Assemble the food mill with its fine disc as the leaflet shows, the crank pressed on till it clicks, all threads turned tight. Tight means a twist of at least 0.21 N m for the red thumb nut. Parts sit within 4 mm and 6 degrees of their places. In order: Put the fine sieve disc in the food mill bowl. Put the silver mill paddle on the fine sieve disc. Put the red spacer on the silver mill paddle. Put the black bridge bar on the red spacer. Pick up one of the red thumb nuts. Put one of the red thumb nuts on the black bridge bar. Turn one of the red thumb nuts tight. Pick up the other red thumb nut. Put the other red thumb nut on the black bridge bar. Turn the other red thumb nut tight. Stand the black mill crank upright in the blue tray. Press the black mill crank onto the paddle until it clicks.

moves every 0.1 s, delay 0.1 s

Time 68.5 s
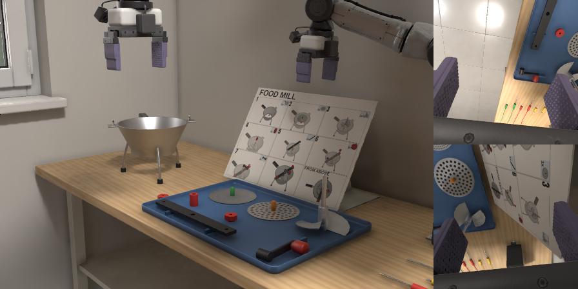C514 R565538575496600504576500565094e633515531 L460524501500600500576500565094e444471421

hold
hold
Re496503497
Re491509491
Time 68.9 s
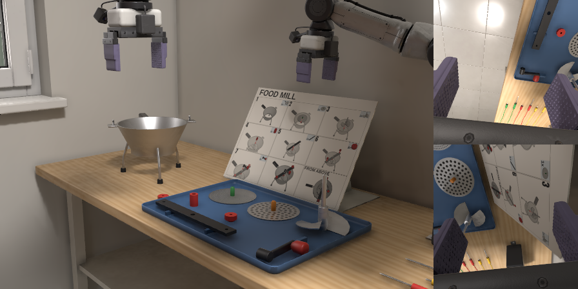C514 R565539575496600504576500565094e633515531 L460525500500600500576500565094e444471421

Re487512488
hold
hold
hold
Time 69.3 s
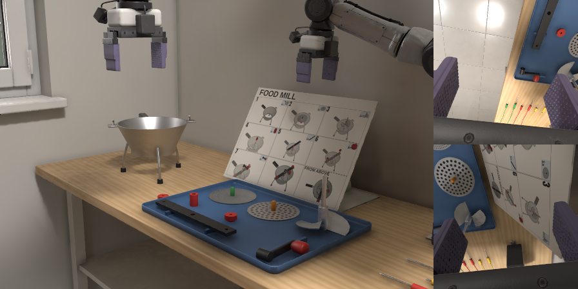C514 R565539575496600504576501565094e629519527 L460525500500600500576500565094e444472421

R478497504509501507500 L503504491
R455494507517501514500 L507508481
R441490502521500518500 L509512472
R439485497522500518500 L510513469
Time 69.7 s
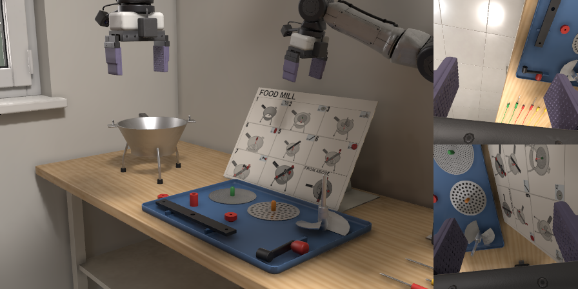C514 R553537577484597519576500565094e626520526 L462527495500600500576500565094e443472418

R447483484520500517500 L511514466
R458483472517500515500 L511513466
R474485460514500512500 L512514467e498502474
R485487453511500510500 L512514468e498501474
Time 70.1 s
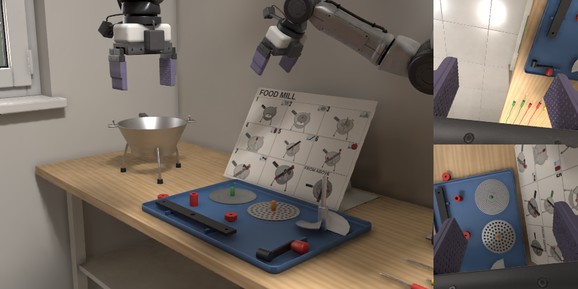C514 R533530568463582544576500565094e618525519 L467533481500600500576500565094e442475406

R496490449508500508500 L512514467
R503491448507500506500 L512514467
R509493449505500504500 L511513467
R513495450503500503500 L511513467
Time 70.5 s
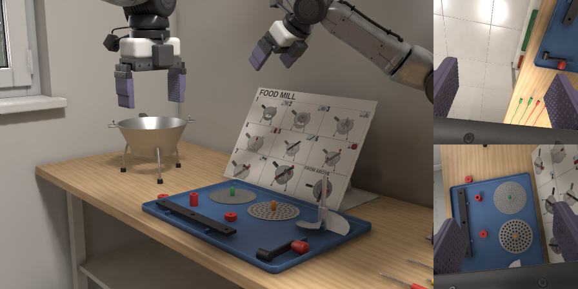C514 R532525547455572553576500564094e621531506 L472538468500600500576500565094e441476395

R517498452 L511514467
R519500455 L511514469
R516500465 L509511474
R512501476 L507508480
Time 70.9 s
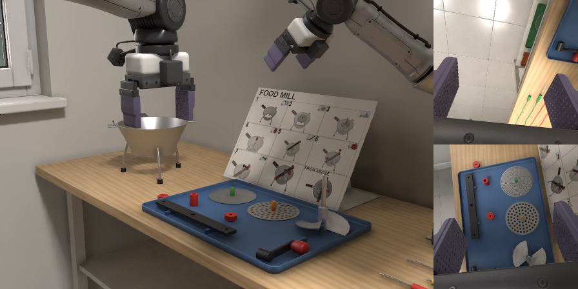C514 R539524527454570555576500565094e629535493 L476544454500600500576500565094e443477384

R506501488 L504504490
hold
hold
hold
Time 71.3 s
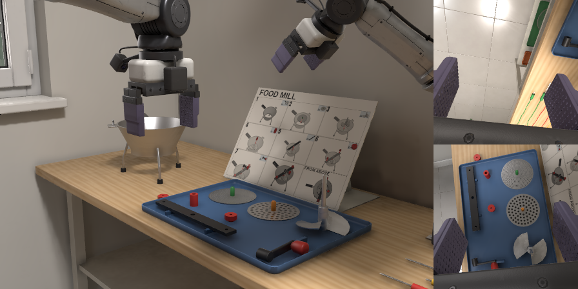C514 R541525522454570555576500564094e632535488 L478546450500600500576500565094e443477379

R500500500 B501500500
B507500500
L499500500 B519500500
B533500500
B546500500
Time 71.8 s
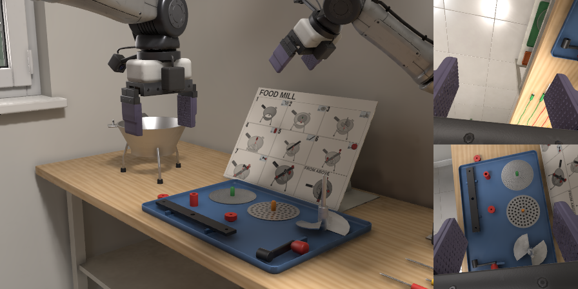C514 R540525524454570554576500565094e630535491 L476546452500600500576500565094e441477382

B555500500
B561500500
B563500500
B561500500
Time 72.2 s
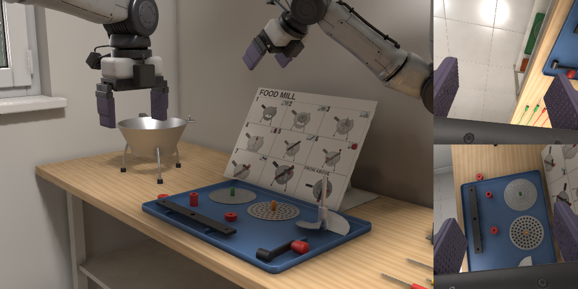C514 R525525542454570555576500565094e615535508 L461546469500600500576500565094e427477398

B557500500
B549500499
B539500499
B526500500
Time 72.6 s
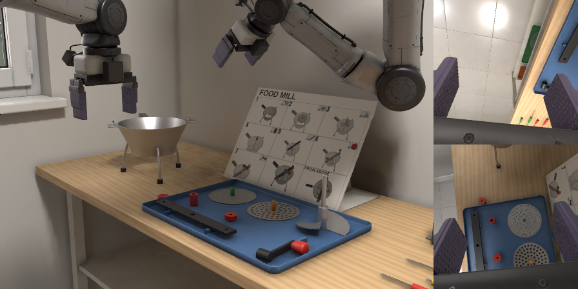C514 R509524560454570555576500564094e599535526 L445546488500600500576500565094e411477417

B512500500
B502500497
B498500489
B499500480
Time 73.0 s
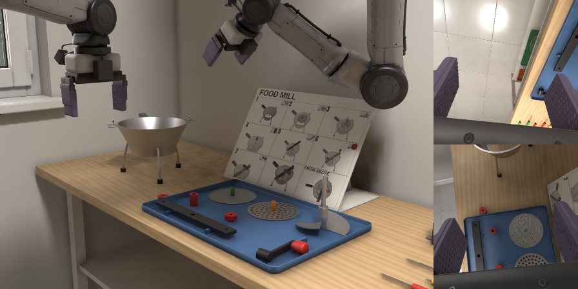C514 R505525566454570555577500564094e595535532 L441546494500600500576500565094e406477423

B500500471
B501500462
R500500500501500500500 B501500453
B500500445
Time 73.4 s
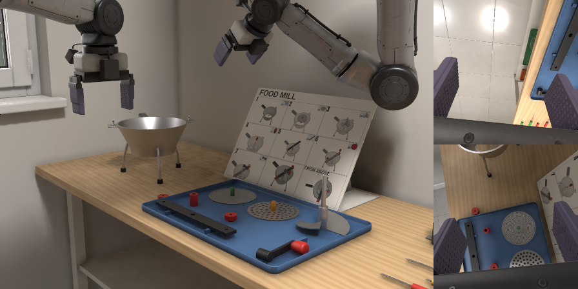C514 R513525568459570558582500558094e600535527 L443546501500600500581500559094e403477434

B500500439
B500500433
B500500428
B500500423
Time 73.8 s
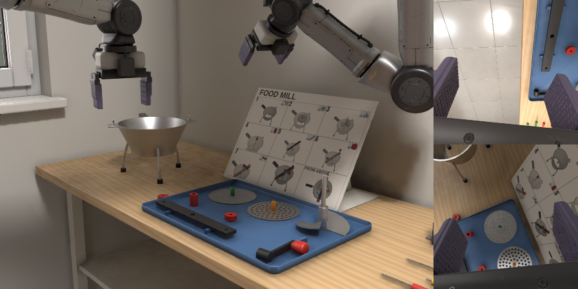C514 R531525572470570565590500543094e609535516 L451546519500600500590500544094e399477459

B500500420
B500500417
B500500417
B500500416
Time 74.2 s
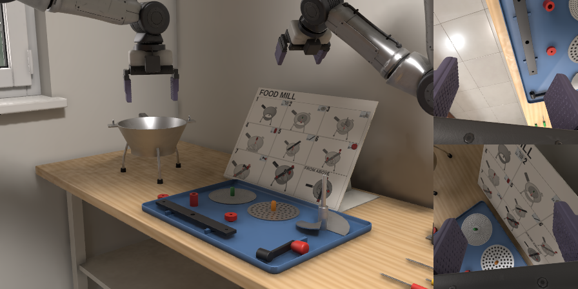C514 R555524572485570570598500520094e619535499 L465546539500600500598500521094e401477493

B500500417
B500500419
B500500423
B500500426
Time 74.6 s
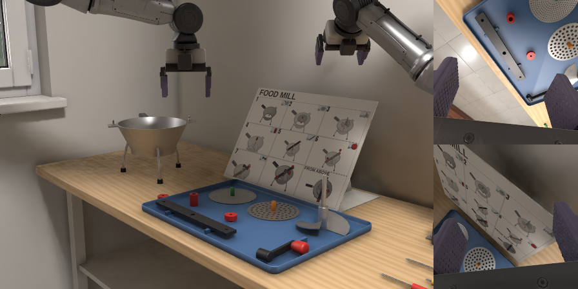C514 R580524566503570572600500496094e624535480 L484546556500600500600500497094e411477527

R500500500500500500500 B500500432
B500500437
B500500444
B500500452
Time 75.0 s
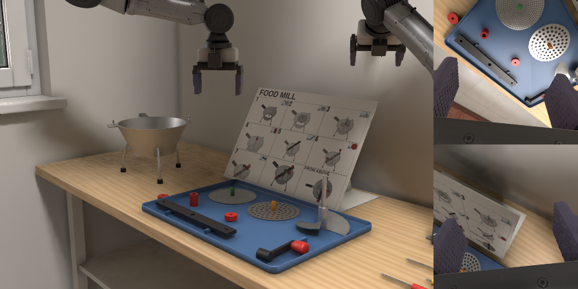C514 R599524557518570570597500476094e624535464 L503546567500600500597500476094e426477553

B500500460
B500500468
B500500477
B500500487
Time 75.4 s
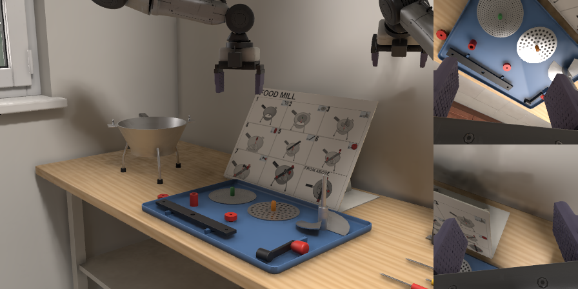C514 R610524549526570567593500464094e623535454 L516546571500600500594500465094e437477567

hold
hold
L498511498500500500492
L496523497
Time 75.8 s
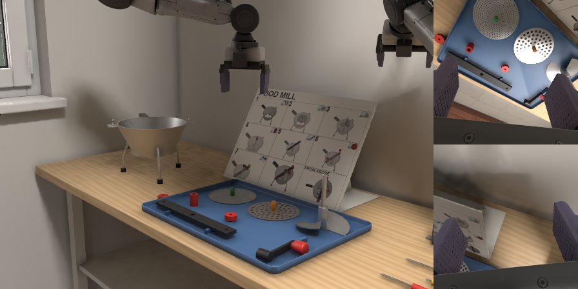C514 R611525548528570566592500462094e623535452 L518546571500600500593500462094e439477570

L494536495500499500500
L493543494500498500500
L492549492
L492550492500499500500
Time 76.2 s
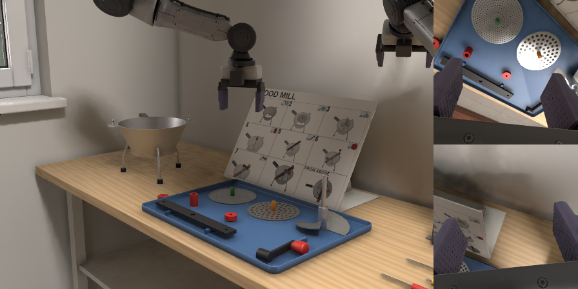C514 R611525548528570566592500462094e623535452 L516559570500600500593500464086e440483567

L491550493e507519493
L491549493500499500500e508518493
L492547494501498499500e508519492
L493544493
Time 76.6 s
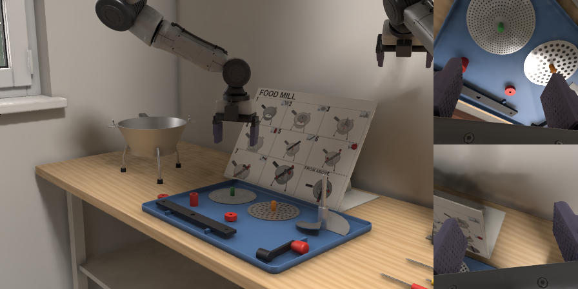C514 R611524548528570566592500462094e623535452 L512581567499600500594500465086e443491564

L494534495500499500500
L495524497
L498512499
hold
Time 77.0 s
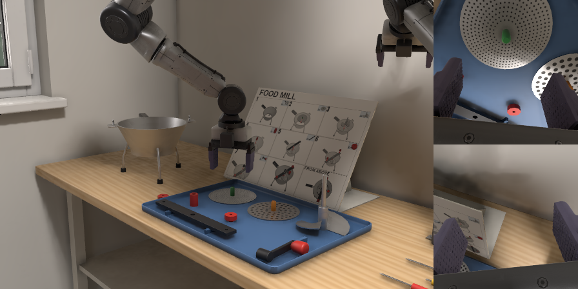C514 R611524548528570566592500462094e623535452 L510596564500600500594500467086e446498561

hold
hold
L501510507500500500460
L503520513500500500460
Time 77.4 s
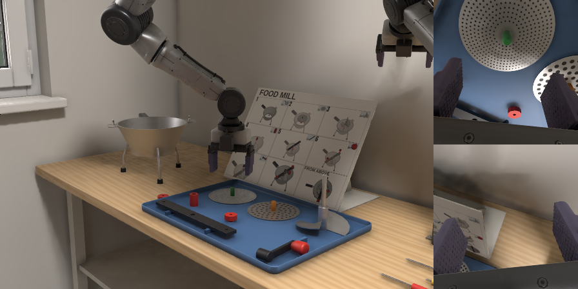C514 R611525548528570566592500462094e623535452 L509597565500600500594500467086e446499560

L505526516500500500460
L504527515
L502525510500500500460
L501521504500500500460
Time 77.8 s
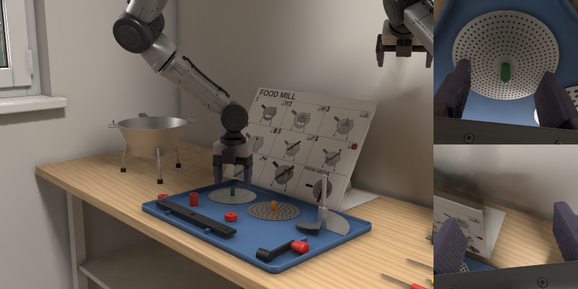C514 R611524548528570566592500462094e623535452 L511608571500600500594500467066e453504561

L500512501501500500468
L500504501
hold
L501500500500500500466
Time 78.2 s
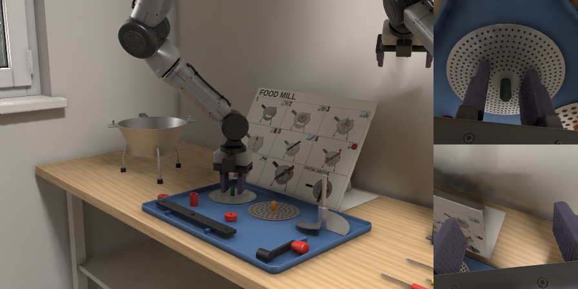C514 R611524548528570566592500462094e623535452 L511613572500600500594500467030e457507559

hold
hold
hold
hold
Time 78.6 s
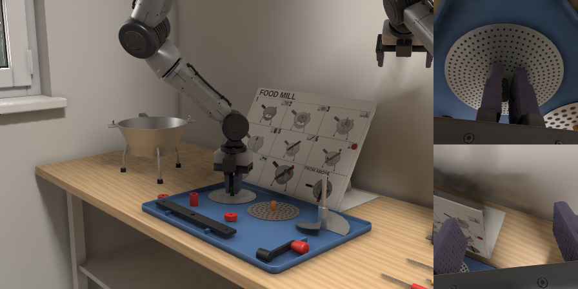C514 R611525548528570566592500462094e623535452 L511613572500600500594500467011e457507559

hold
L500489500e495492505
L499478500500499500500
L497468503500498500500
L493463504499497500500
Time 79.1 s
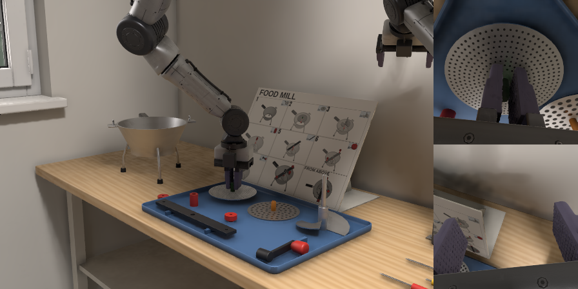C514 R611524548528570566592500462094e623535452 L511608572500600501594500467011e455504561

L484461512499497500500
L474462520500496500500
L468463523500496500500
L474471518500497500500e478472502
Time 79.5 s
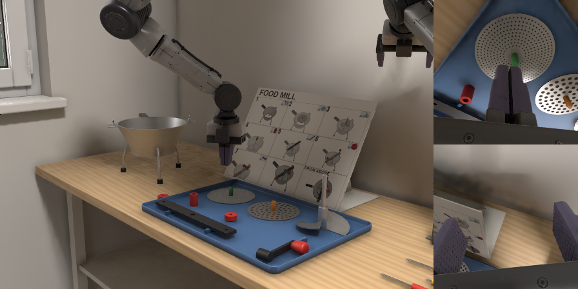C514 R611524548528570566592500462094e623535452 L505592576500600500596500472000e444494563

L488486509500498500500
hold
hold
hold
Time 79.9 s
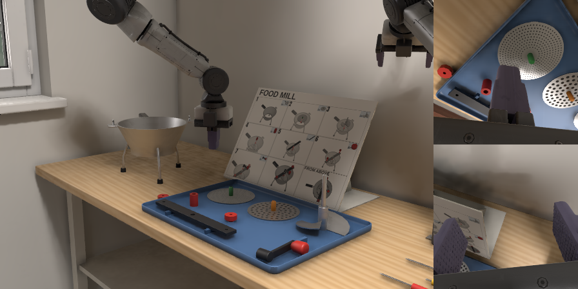C514 R611525548528570566592500462094e623535452 L498585581500600500597500475000e438486563

L506507491500501500540
L513515481500503500540
L519522471500504500540
L520525468500505500540
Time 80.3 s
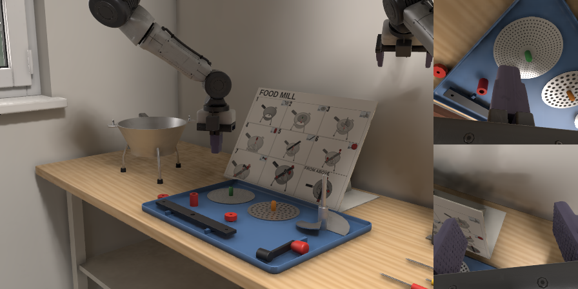C514 R611525548528570566592500462094e623535452 L501588577500600500596500473000e440489563

L518522471500504500540
L514516479500503500540
L507508489500502500540
L502503496500501500540
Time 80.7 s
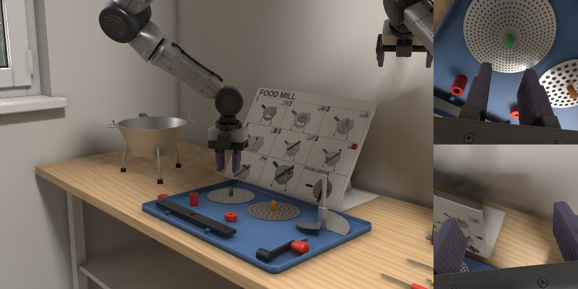C514 R611525548528570566592500462094e623535452 L508597565500600500595500468036e446498560

L499500500500500500540
L499500501500500500533
hold
L500500500
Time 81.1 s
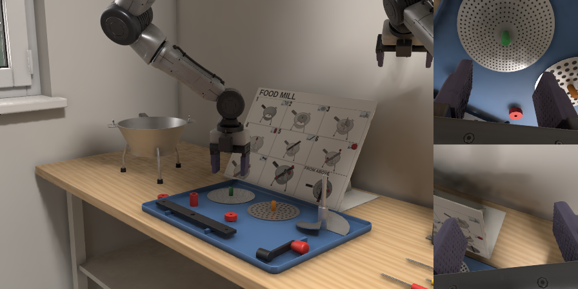C514 R611525548528570566592500462094e623535452 L509598565500600500594500467072e446499560

hold
L501505503500500500460
L502514510500500500460
L504522515500500500460
